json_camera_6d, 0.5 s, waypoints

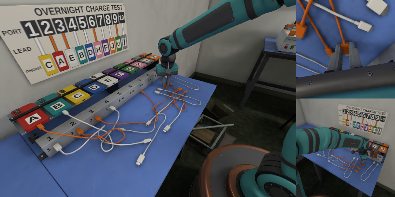R 99 -84 766, 0 73 69, -99 10 -11, 15. Camera 403, -2 -80 -59
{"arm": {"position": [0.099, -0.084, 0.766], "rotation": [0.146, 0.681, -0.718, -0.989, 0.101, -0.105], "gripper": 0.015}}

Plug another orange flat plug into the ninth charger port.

{"arm": {"position": [0.099, -0.131, 0.760], "rotation": [0.457, 0.616, -0.641, -0.889, 0.286, -0.358], "gripper": 0.000}}
